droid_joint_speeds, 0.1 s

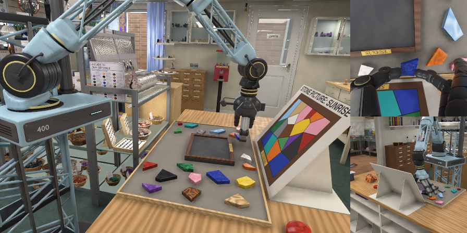R joints -32 45 5 89 1 44 -66, 667 450 49, -1 8 -100, -19 98 8, 29, tips 0 -28 158, 30 114 166, 0 25 160, -30 113 166. Torso joints 527. Camera 797 -408 383, -44 85 -30, 88 47 4

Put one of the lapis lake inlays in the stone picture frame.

[-0.03, -0.18, -0.27, 0.32, 0.26, -0.13, 0.83, 0.83, 0.000, 0.000, 0.000, 0.000, 0.000, 0.000, 0.000, 0.000, 0.000, 0.000, 0.000, 0.000, 0.000]
